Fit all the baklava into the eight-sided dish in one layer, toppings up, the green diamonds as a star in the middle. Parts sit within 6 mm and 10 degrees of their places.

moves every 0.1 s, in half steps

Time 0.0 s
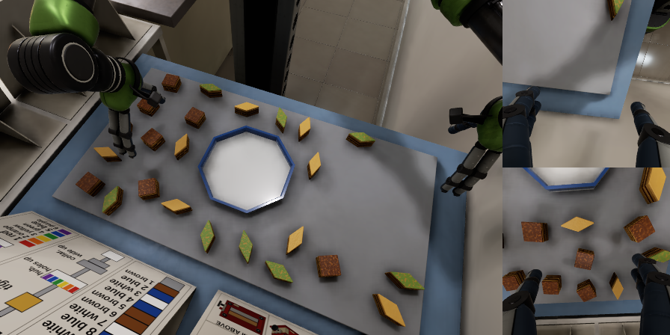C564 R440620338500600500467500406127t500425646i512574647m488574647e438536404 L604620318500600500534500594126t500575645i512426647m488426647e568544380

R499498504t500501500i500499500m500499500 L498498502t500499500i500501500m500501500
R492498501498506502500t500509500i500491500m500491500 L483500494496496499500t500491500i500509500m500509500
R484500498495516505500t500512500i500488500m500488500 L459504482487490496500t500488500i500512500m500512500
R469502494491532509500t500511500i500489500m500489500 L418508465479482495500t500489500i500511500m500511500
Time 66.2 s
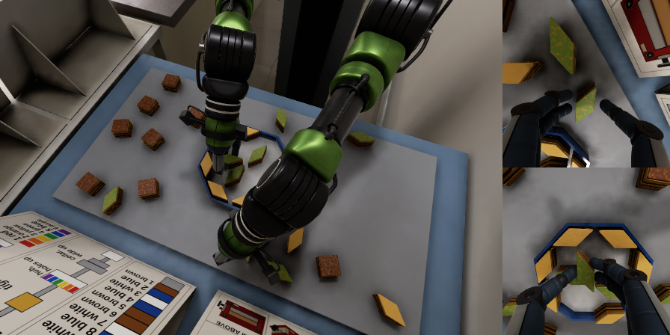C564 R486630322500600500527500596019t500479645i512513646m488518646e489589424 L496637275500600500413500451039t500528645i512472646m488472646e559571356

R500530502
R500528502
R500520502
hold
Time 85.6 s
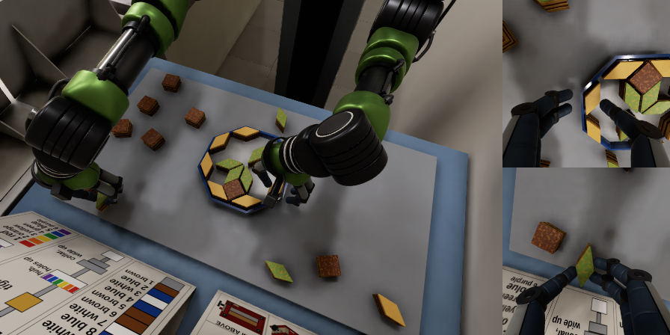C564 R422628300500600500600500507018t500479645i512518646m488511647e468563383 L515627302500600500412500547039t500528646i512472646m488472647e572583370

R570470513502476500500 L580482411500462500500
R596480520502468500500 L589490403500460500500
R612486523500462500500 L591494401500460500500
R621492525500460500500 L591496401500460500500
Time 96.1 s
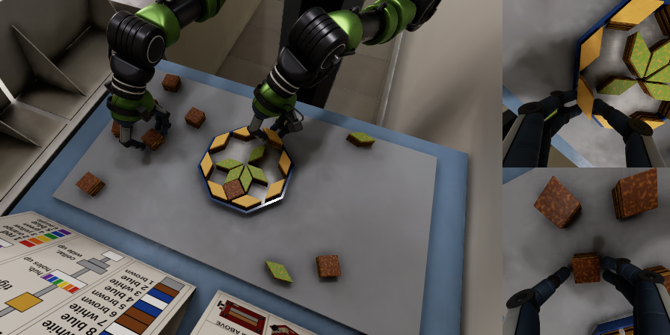C564 R438636341500600500561500579047t500468646i512531647m488531647e483590433 L510631339501600500410501457017t500517645i512479647m488488646e589592403

L502528502
L502520502
hold
hold
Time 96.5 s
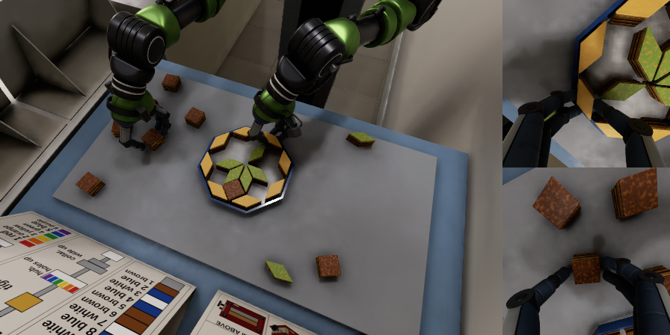C564 R437636341500600500562500579047t500468646i512531647m488531647e483590433 L510635339500600500410500457017t500517645i512479647m488488646e590592404

hold
R502500502t500504500i500496500m500495500 Lt500498500m500502500
Rt500505500i500495500 Lt500499500i500501500m500501500
Rt500505500m500495500 Lt500501500i500499500m500499500
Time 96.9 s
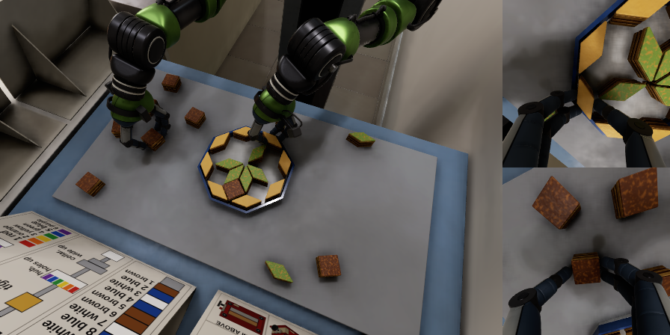C564 R438636341500600500562500579040t500471646i512528647m488527647e483590433 L510635339501600500410500457017t500518646i512479647m488488646e590592404

Rt500505500i500495500m500494500 Lt500502500i500497500m500498500
Rt500505500i500495500m500494500 Lt500503500i500496500m500496500
Rt500501500i500495500m500499500 Lt500504500i500495500m500495500
Rt500503499i500498500m500498499 Lt500509500i500489500m500485500
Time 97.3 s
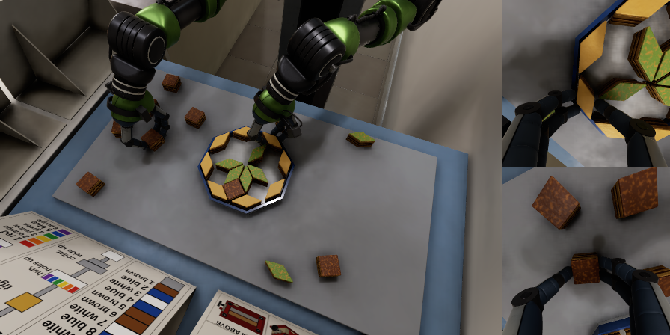C564 R438636341500600500562500579036t500473646i512525647m488525647e483590433 L510635339500600500410500457024t500521646i512476646m488484646e590592404

Rm500498499 Li500489500m500488500
Rt500504499i500500499 Li500492500m500490500
Li500501500
R500494502 L500496502i500505500
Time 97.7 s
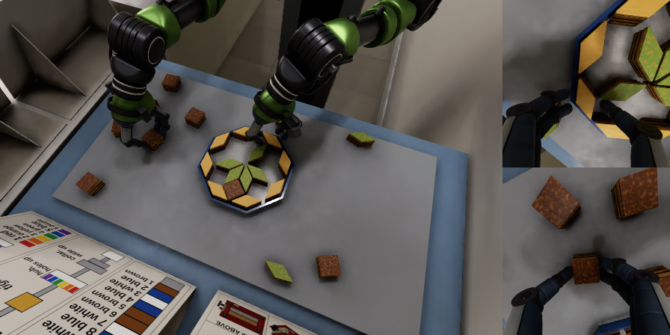C564 R438636341500600500562500579035t500474646i512526647m488525647e483590433 L510635339500600500410500457041t500528646i512467646m488473646e590592404

R500480502 L500478502
R502464502 L501460504500502502500
R504452499 L504452509500510502500
R509446496500498500500 L510456518500522500500i500501500m500501500
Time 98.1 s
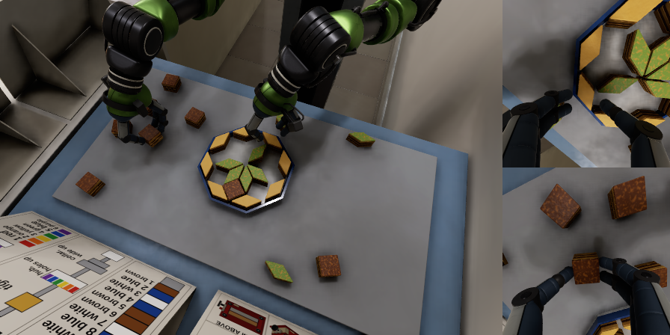C564 R438631340500600500562500579035t500474646i512526646m488525647e483590433 L511629340500600500408500460039t500528646i512472646m488472646e589592404

R526452487500494500500 L514468528500532500500
R544460475500490500500 L518478537500540500500
R570474460500486500500i500497500m500497499 L518488541500544500500
R586482449500482500500 L521494543500546500500
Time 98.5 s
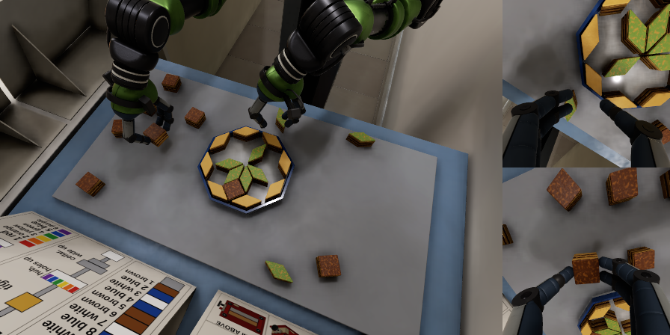C564 R445625336500600500557500582034t500474646i512525646m488525647e483590430 L513625346500600500402500482038t500528646i512473646m488473646e592592405

R599490442500480500500 L521496543500546500500
R602494439500478500500 L521500543500546500500
R602496437500478500500 L519504543500546500500
R600498440500480498500 L516510540502544500500
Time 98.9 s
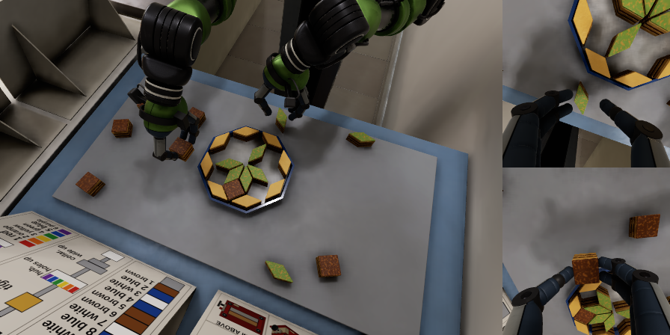C564 R462624325499600501546500589034t500474646i512525647m488525646e485589424 L516626352500600499400500508038t500528646i512473646m488473646e595592408

R597500442500482498500 L515520534502540500500
R591504445500484498500 L511522524502532500500
R577506454500486498500 L507518517500520500500
R559508466498490498500 L504510509500510500500
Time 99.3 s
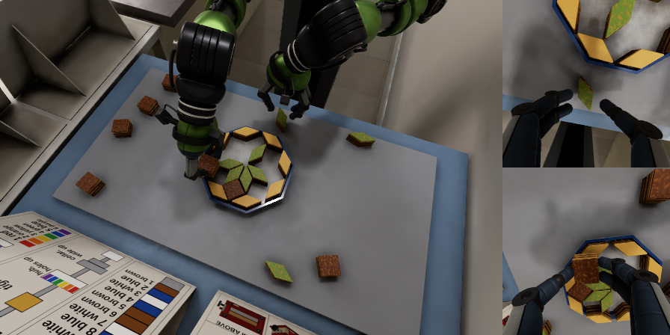C564 R477625316500600501538499592033t500474645i512525647m488525646e487587417 L518629356500600500403500525038t500528646i512473646m488473646e596591410

R535506481
hold
hold
R500498502500500500500
hold
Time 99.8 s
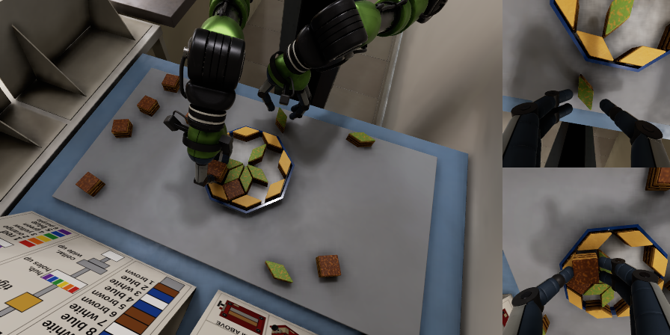C564 R480626314500600500537500593033t500474645i512525647m488525646e488586416 L518629357500600500404500526038t500528646i512473646m488473646e597591410

hold
hold
R503504504 L500518502
R503508506500498500500 L500534502
R503516506 L500540502
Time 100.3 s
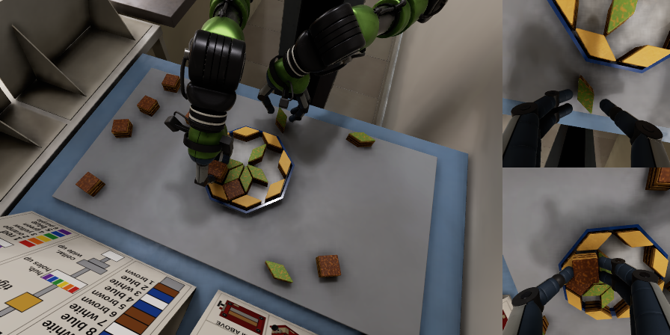C564 R480627315500600500536500593033t500474645i512525647m488525646e488586416 L518633356500600500403500526038t500528646i512473646m488473646e597591410

R503520506 L500534502
R503522504 L500520502
R500522502
R500516502 L500502502
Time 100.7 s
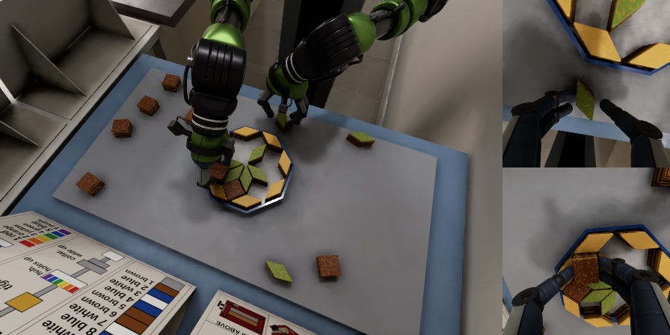C564 R480630315500600500536500593033t500475645i512524647m488525646e488587417 L518636356500600500403500526038t500528646i512473646m488473646e597591411

hold
hold
hold
Lt500495500i500504500m500504500
Rt500501500i500499500m500499500 Lt500494500i500505500
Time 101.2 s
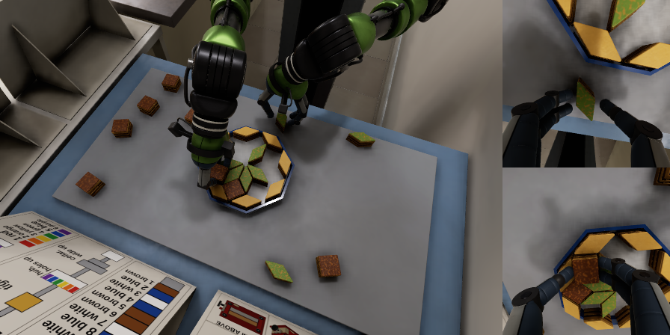C564 R480631315500600500536500593033t500475645i512524647m488525646e488587417 L518636357500600500403500526037t500528646i512473646m488474646e597591411

Rt500499500i500501500m500501500 Lm500504500
Rt500497500i500502500m500502500 Lt500494500i500505500m500504500
Rt500496500i500504500m500504500 Lt500494500i500505500m500504500
Rt500495500i500505500m500505500 Lt500494500m500504500
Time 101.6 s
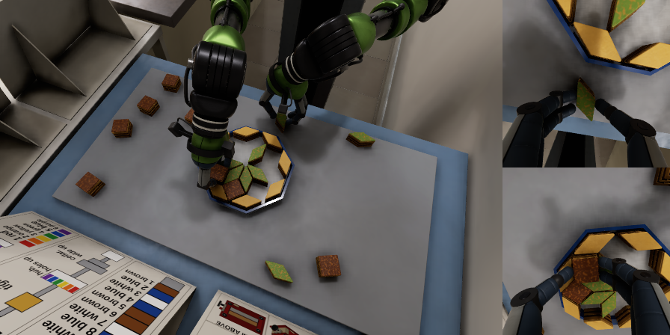C564 R480631315500600500536500593037t500472645i512526647m488526646e488587417 L518636357500600500403500526025t500520646i512479647m488479646e597591411

Rt500492500i500507500m500506500 Lt500499499i500499500m500504500
Rt500493500m500505500 Lt500500499i500500499m500504500
Rt500496500 Lm500504500
Rt500499500i500502500 Li500501500m500504500
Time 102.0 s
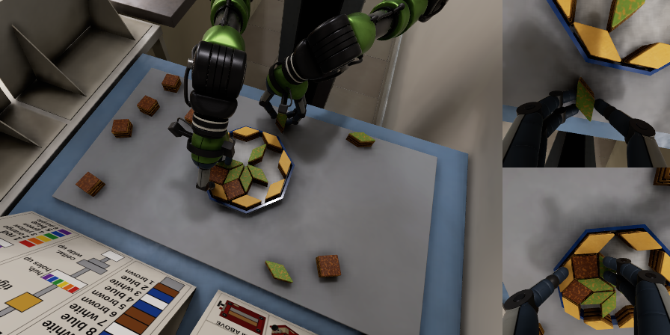C564 R480631315500600500536500593050t500465645i512532647m488532647e488587417 L518636356500600500403500526022t500520645i512478646m488483646e597591411

Rt500501500i500502500 Li500499500m500504500
Lm500505500
Ri500501500 Lt500497499i500502499m500501499
hold
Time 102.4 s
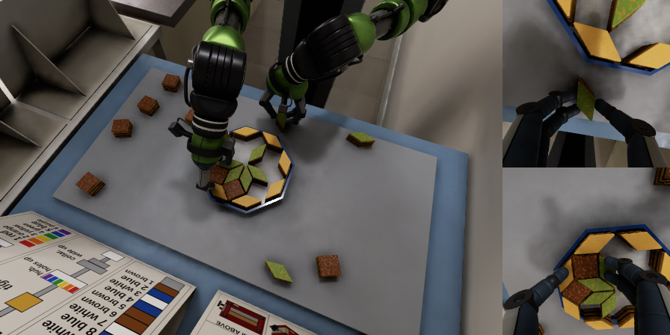C564 R480631315500600500536500593051t500466646i512534647m488533647e488587417 L518636356500600500403500526022t500520645i512478646m488485647e597591411

R500496502i500499500 L500496502i500502500m500500499
R500486502 L500482502
R496474501500502500500 L500466502m500502500
R475468499500512500500 L498452500
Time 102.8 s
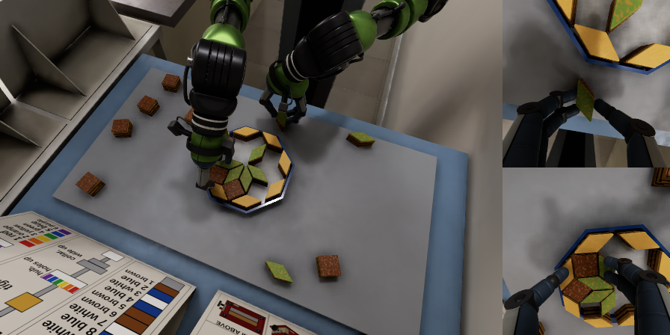C564 R480630315500600500536500593050t500466646i512533647m488533647e488587417 L518634357500600500404500526021t500519645i512478646m488484646e597591411

R449470498500522500500 L493446495
R416478496500534500500 L479452478500502500500
R391484495500542500500 L461462459
R377492496500548502500 L438474435500504500500
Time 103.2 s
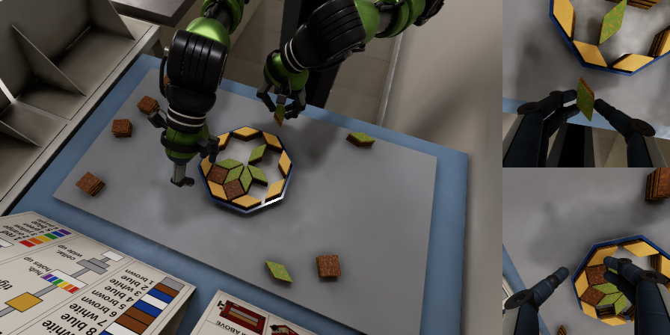C564 R469626314500600500551500586050t500466646i512533647m488533647e486585414 L515626353500600500404500527020t500519645i512479646m488484647e593592407

R371494495500548502500 L423484417
R371498495500548502500 L415492411500504500500
R371498495498548500500 L420498414500504500500
R371498495498548500500 L433504430500506500500
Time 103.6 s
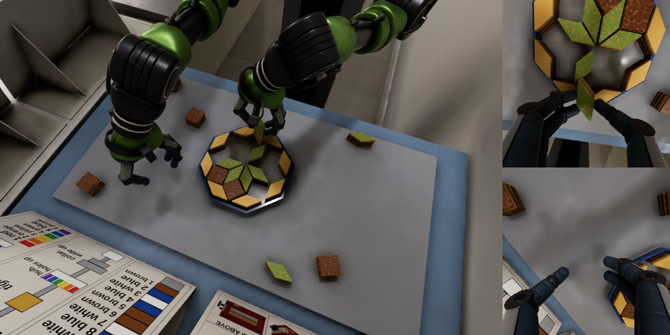C564 R447625313501600500573499569050t500466646i512533647m488533647e479583408 L502625339500600500404500529020t500519645i512479646m488484647e579590393

R371496495498546502500 L449506447
R373496494500546502500 L470504469
R375498496500544502500
R379502495500544502500
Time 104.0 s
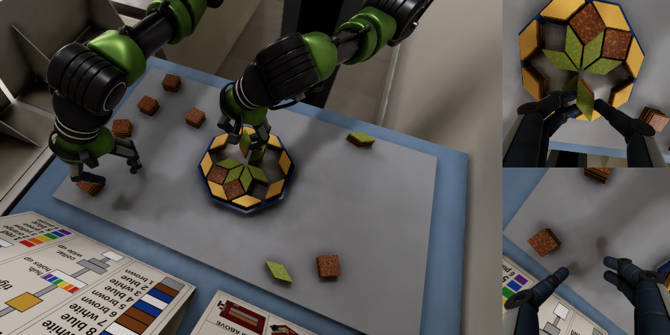C564 R425625311501600500588499547050t500466646i512533647m488533647e471577400 L495626332501600501405500531020t500519645i512479646m488485647e572588386

R385508496500540502500
R405516496500534502500
R428520498500528502500
R459516500498518502500
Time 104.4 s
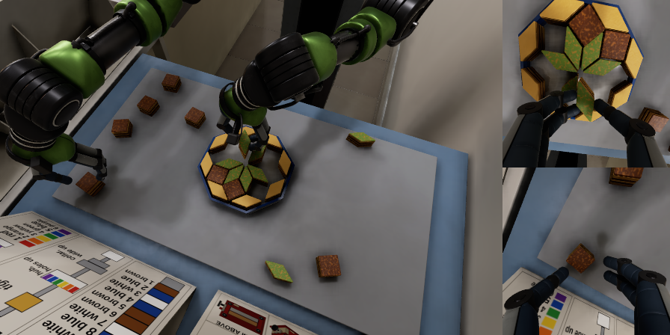C564 R408628310500600501596500527050t500466646i512533647m488533647e463570393 L495626332500600500405500531020t500519645i512479646m488485647e572588386

hold
R496500503
hold
R502498502500500500500
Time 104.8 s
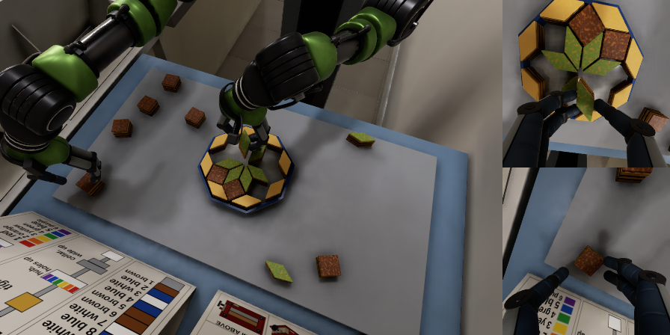C564 R405629310500600500597500523050t500466646i512533647m488533647e461569392 L495626332500600500405500531020t500519645i512479646m488485647e572588386

hold
hold
hold
hold
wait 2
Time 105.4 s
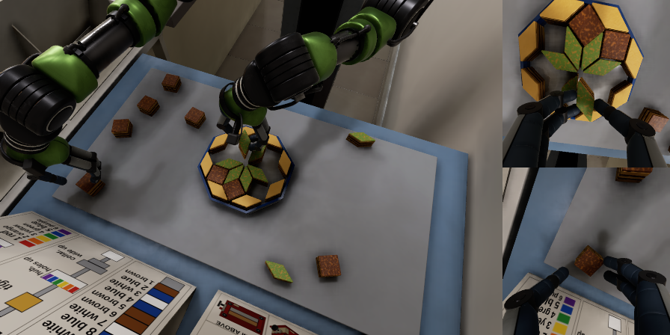C564 R405629310500600500597500523050t500466646i512533647m488533647e461569392 L495626332500600500405500531020t500519645i512479646m488485647e572588386

R502516502t500498500i500502500m500502500 L504504501500506500500t500499500i500502499
R502534500 L504508501500510500500
R502540500m500502500 L504516501i500501499
R502532500 L502520502t500499500
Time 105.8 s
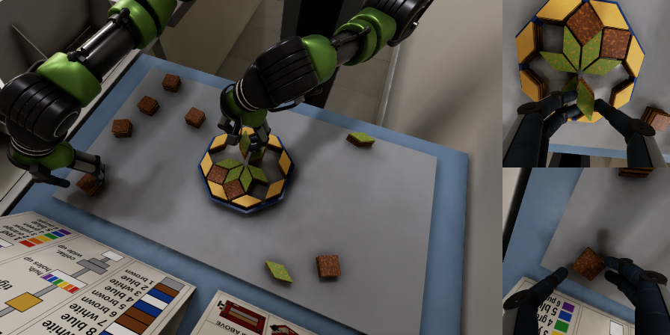C564 R405634310500600500597500523053t500464645i512534647m488534646e461568391 L495627332500600500406500534020t500519645i512479646m488485647e572588386

R502518502 L502524502
L502524502i500500501m500501500
L504518501498496502500
L504508501498490502500
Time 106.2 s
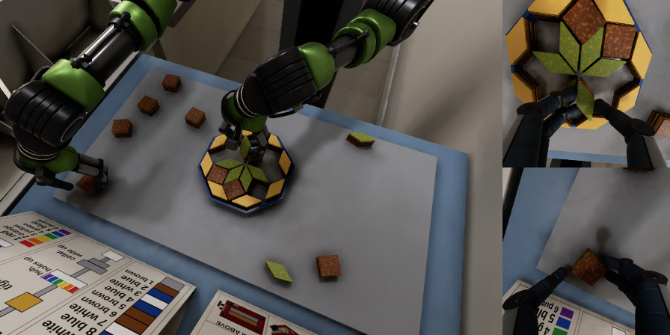C564 R405636310500600500597500523054t500464645i512535647m488534646e461568391 L495631332500600500406500535021t500519645i512479646m488485647e573588386

Lm500501499
L502500502500494500500
hold
R502498502
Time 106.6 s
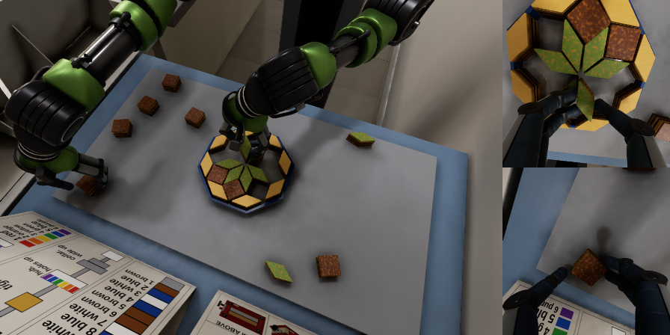C564 R405636310500600500597500523054t500464645i512535647m488534646e461568391 L496631332500600500405500531020t500519645i512479647m488485646e573588387

hold
hold
hold
Rt500504500i500496500m500496500 Lm500501500
Rt500505500i500495500m500495500 Lt500499500
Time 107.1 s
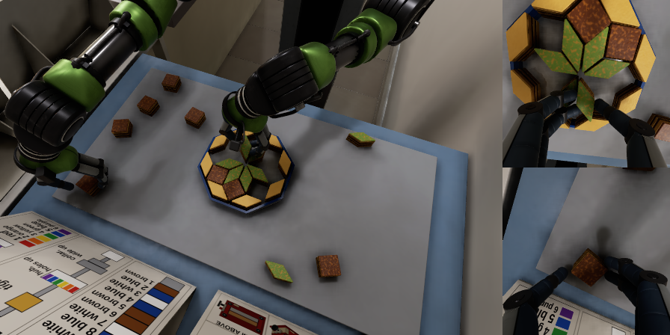C564 R405636310500600500597500523051t500466646i512533647m488533647e461568391 L496631332500600500405500531021t500519645i512479647m488485646e573588387

Rt500505500i500495500 Lt500501500i500499500m500499500
Rt500505500i500495500m500495500 Lt500502500i500498500m500498500
Rt500505500i500495500m500495500 Lt500504500i500496500m500496500
Rt500501500i500499500m500495500 Lt500505500i500495500m500495500
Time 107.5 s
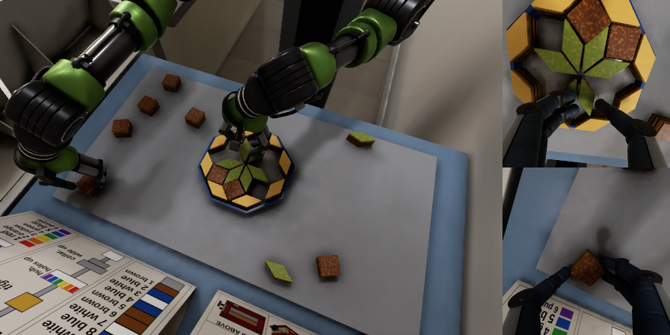C564 R405636310500600500597500523042t500470646i512529647m488529647e461568391 L496631332500600500405500531025t500522645i512477646m488482646e573588387

Rt500502500i500499500m500499500 Lt500507500i500491500m500490500
Rt500503499i500498499m500499499 Li500491500
Rt500504499i500497499m500499499 Li500492500
Rm500498499
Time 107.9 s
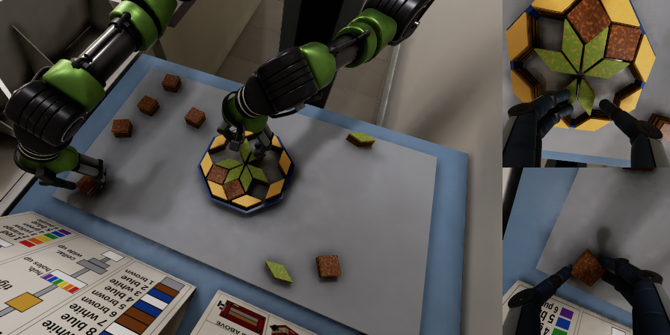C564 R405636310500600500597500523042t500470645i512529647m488529646e461568391 L496631332500600500405500531040t500528645i512469646m488474646e573588387

R502496502 L502496500i500497500
R502482502 L502486502
R502464502 L502472502496502501500i500501500
R505450503 L509466502483516505500i500505500
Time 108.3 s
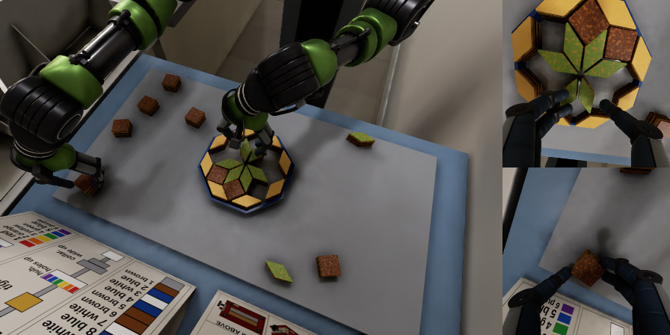C564 R405633310500600500597500523041t500471645i512529646m488529646e461568391 L496629332500600499405500531041t500528645i512467646m488473646e573588387

R511444502 L517466505463532509500i500506500
R531450500 L526470507449546510500
R553460500 L532472506440556508500
R579474499 L536478505440560504500
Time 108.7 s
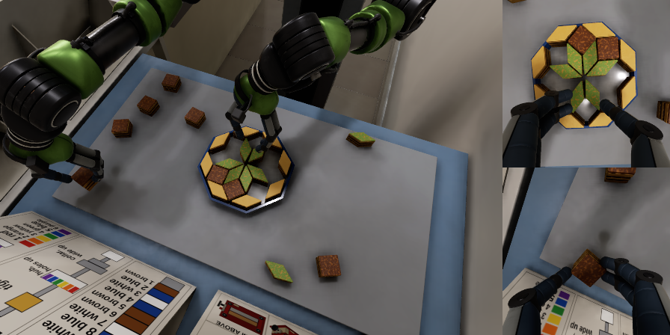C564 R411626310500600500597500523041t500471645i512529646m488528646e463570393 L499624332490595472416508554038t500528645i512472646m488473646e580590394

R599484497500498500500 L540482504441562499500
R611490495500496500500 L540486504446564494500
R615496496 L539488502449564490500
R615498496500494500500 L539490502453564487500
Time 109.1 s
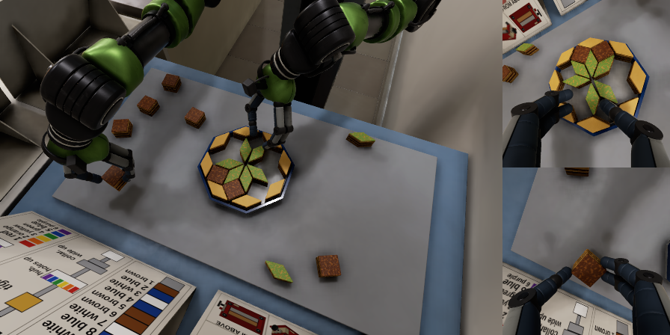C564 R429624309499600500597501525041t500471645i512529646m488528646e471574395 L506621331478583449441531575038t500528645i512473646m488473646e589592403

R615498496502494500500 L539492502454562485500
R615498496502494498500 L539492502458562484500
R615498496500494498500 L541490502462562481500
R615498496500492500500 L541490502466562480500
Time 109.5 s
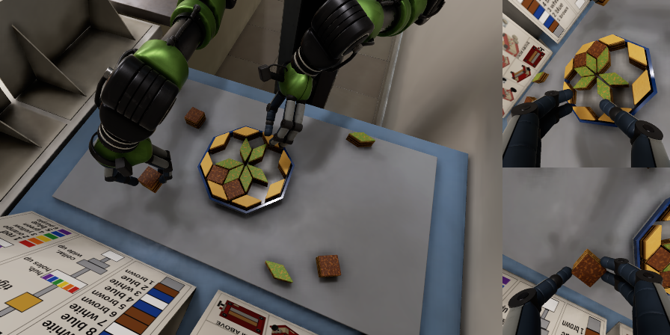C564 R448624308500600500596500528041t500471645i512529646m488528646e479577397 L512620331465572440474554580038t500528645i512473646m488473646e595592409

R616500498500492500500 L541492502468560480500
R615498496500492500500 L541492502470560481500
R616500498500492498500 L543494502472558481500
R616498498500492498500 L543494502474558481500
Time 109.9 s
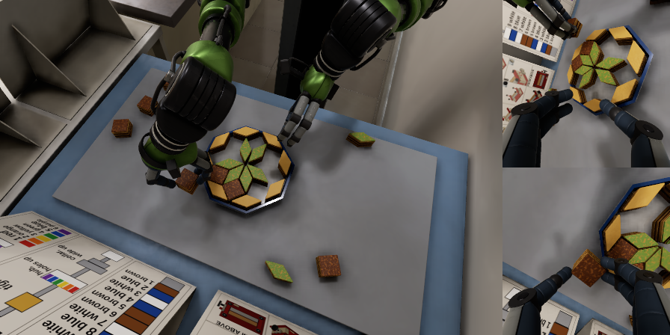C564 R467624307500600500594501533041t500471645i512529646m488528646e486578399 L519618331452566443508568573038t500528645i512473646m488473646e598591413

R616500498500492500500 L544496504476556480500
R615498496500492500500 L544496504476556480500
R613500496502492500500 L545496503476554482500
R609500497500492498500 L545498503478554482500
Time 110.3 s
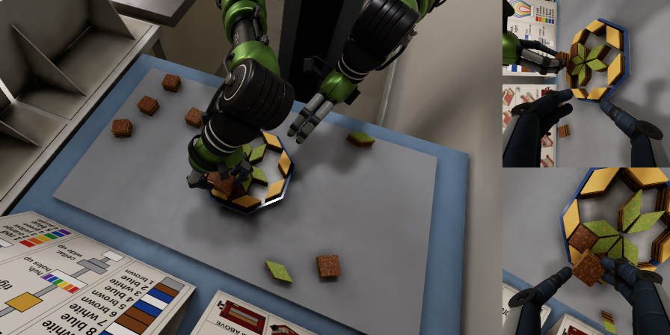C564 R486624306499600500593501537041t500471645i512528646m488528646e493578398 L526618331441565451536575555038t500528645i512473646m488473646e600590417

R602504498 L545498503478552482500
R585506498500496498500 L544500504476552482500
R565508497 L546502505476552482500
R539506501 L546502507474554481500
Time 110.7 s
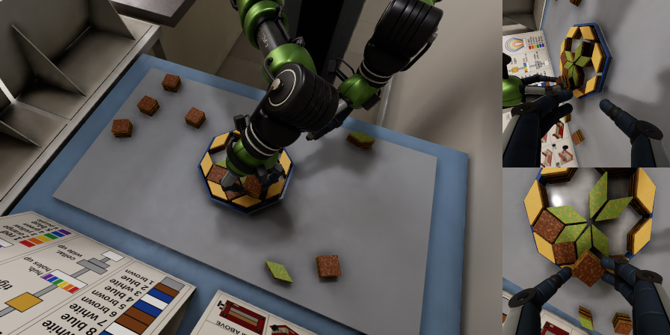C564 R500626305500600500592500539041t500471645i512528646m488528646e499576397 L533618332434565462557576531038t500528645i512473646m488473646e600590421

L546502507474554481500
L547502509473554479500
L547504509471556477500
L547504509471558475500
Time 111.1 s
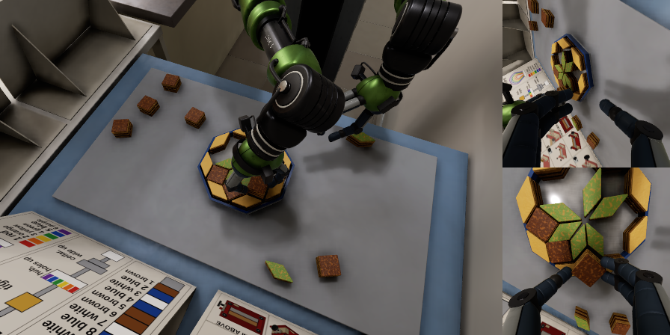C564 R502626305500600500592500539041t500471645i512528646m488528646e500576397 L541619333432568473571571498038t500528645i512473646m488473646e600589425

L547506511470560473500
L547506511468560470500
L547506511467562466500
L547508511468564463500
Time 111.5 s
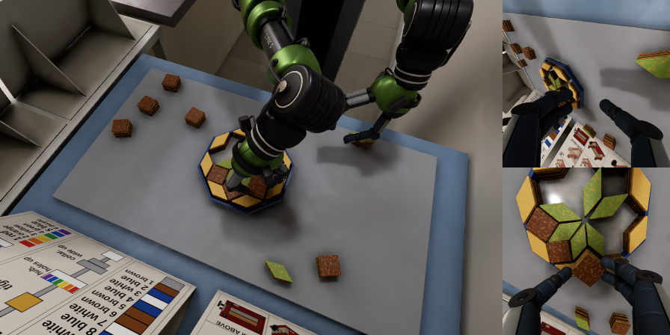C564 R502626305500600500592500539041t500471645i512528646m488528646e500576397 L549620335436575484574554460038t500528645i512473646m488473646e600588430

L547508513470566459500
L545508514471568457500
L546508515472570452500
L543510514474572450500
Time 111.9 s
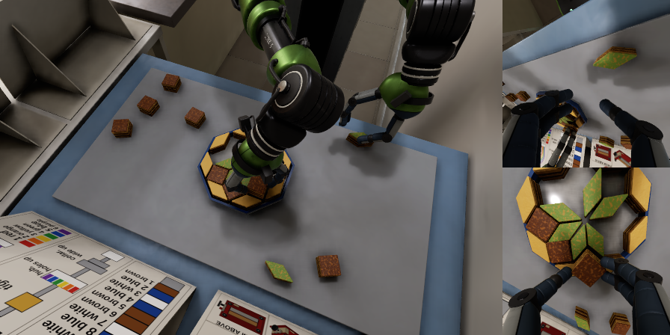C564 R502626305500600500592500539041t500471645i512528646m488528646e500576397 L558622337452588493561527426038t500528645i512473646m488473646e601587433

L544510516477574445500
L540518517481576443500
L538524515486578442500
L529530515493572444500
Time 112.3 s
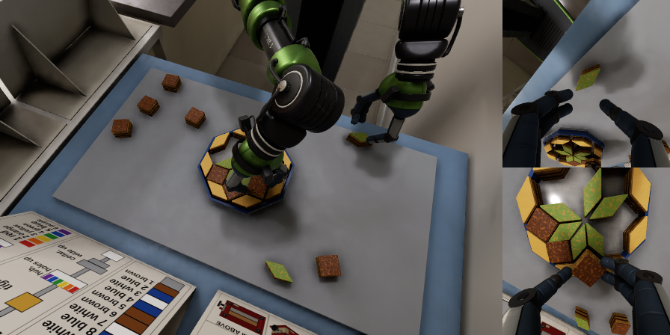C564 R502626305500600500592500539041t500471645i512528646m488528646e500576397 L565626339481598499527504404038t500528645i512473646m488473646e604586435

L523530512497562452500
L514522508500540467500
hold
L501502504499508494500
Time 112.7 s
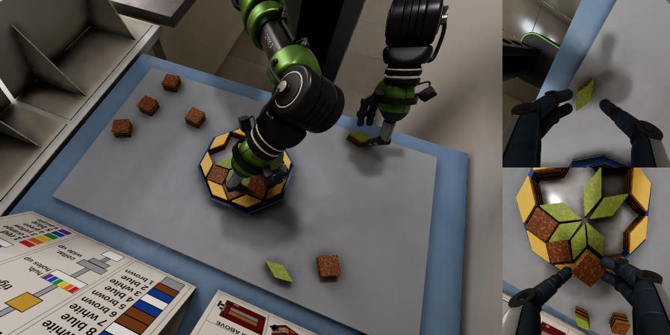C564 R502626305500600500592500539041t500471645i512528646m488528646e500576397 L568629340499600500506500400038t500528645i512473646m488473646e606586434

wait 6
R498498502
L499500504
hold
hold
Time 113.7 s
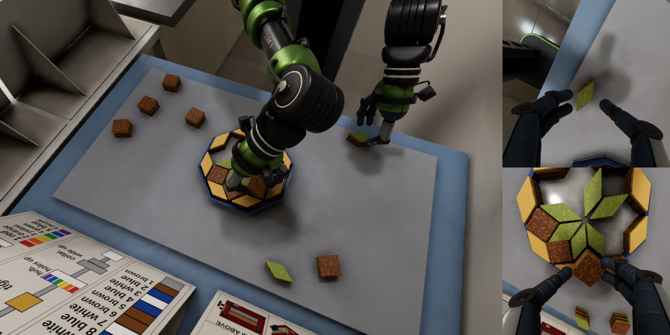C564 R502626305500600500592500539041t500471645i512528646m488528646e500576397 L568629341500600500505500400038t500528645i512473646m488473646e606586434

L498498502
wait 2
R501500504500498500500 L498518502
R501504506500496500500 L496536503
R501512506 L497542505
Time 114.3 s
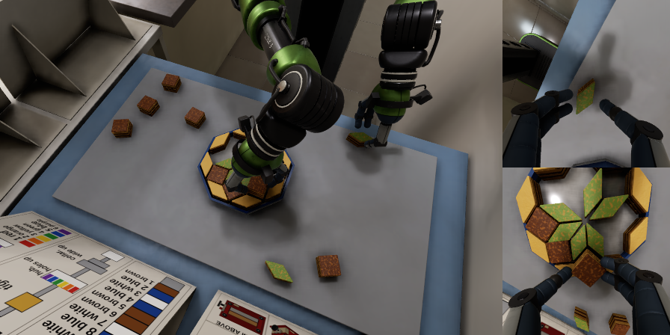C564 R502626305500600500591500541041t500471645i512528646m488528646e500576397 L567633340500600500505500400038t500528645i512473646m488473646e606586435

R501520506500496500500 L498534502
R501524504
R501524504
R498516502
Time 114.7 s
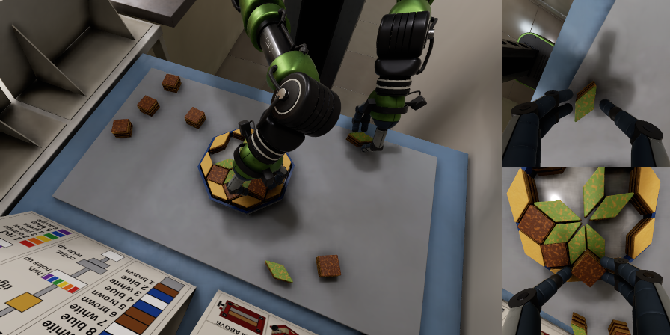C564 R502630306500600500591500542041t500471645i512528646m488528646e500577397 L567636340500600500505500400038t500528645i512473646m488473646e607585435

R498510502
R498502502
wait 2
Rt500501500i500499500m500499500 Lt500495500i500505500m500504500
Rt500499500i500499500m500499500
